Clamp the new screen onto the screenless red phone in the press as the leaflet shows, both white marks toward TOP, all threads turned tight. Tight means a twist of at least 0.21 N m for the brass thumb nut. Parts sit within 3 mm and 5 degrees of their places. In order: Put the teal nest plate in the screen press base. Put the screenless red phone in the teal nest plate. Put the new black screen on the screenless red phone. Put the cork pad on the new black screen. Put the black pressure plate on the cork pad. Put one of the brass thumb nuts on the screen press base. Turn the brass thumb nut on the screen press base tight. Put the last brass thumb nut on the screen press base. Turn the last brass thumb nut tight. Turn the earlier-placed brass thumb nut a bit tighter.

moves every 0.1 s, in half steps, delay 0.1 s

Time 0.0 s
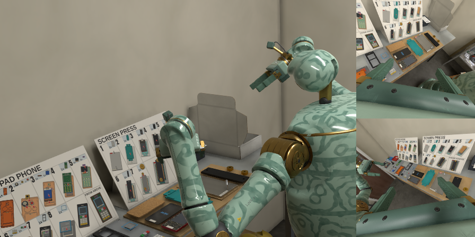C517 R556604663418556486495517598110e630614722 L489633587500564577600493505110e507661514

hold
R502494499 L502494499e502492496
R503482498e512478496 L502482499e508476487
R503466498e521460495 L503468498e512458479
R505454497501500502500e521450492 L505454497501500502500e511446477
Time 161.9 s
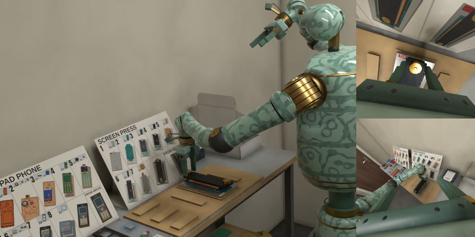C517 R567575723420556478486518597110e645583785 L492698705500600500559500581050e524641640

L500452496
L500436488
L498430473
L494430453
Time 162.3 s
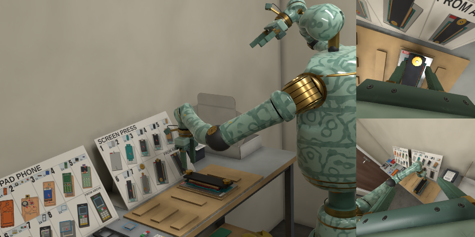C517 R567575723420556478486518597110e645583785 L492687703499600500559500581050e521638638

L494438441
L495448443
L495458452
L496468461
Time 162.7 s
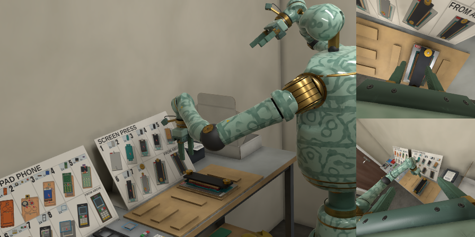C517 R567575723420556478485518597110e645583785 L491675692499600500559500581050e516633626

L497478471
hold
L500498496
L502500499500500500500
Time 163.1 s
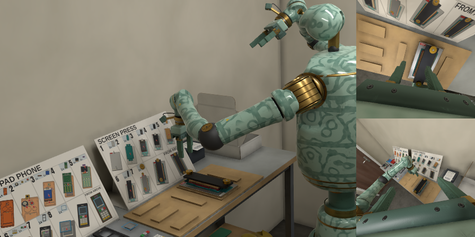C517 R567575723420556478486518597110e645583785 L490671687500600500559500581050e514630620

hold
hold
hold
hold
hold
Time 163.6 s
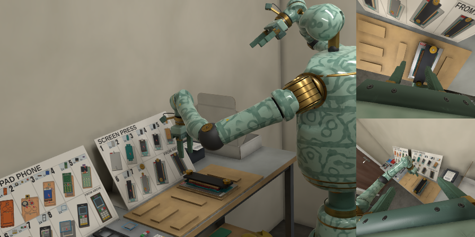C517 R567575723420556478486518597110e645583785 L491671687499600500558500581050e514630620

hold
hold
hold
hold
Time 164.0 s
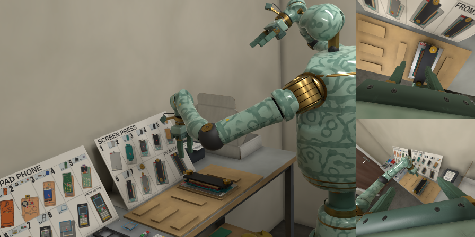C517 R567575723420556478486518597110e645583785 L491671687499600500559500581050e514630620

done
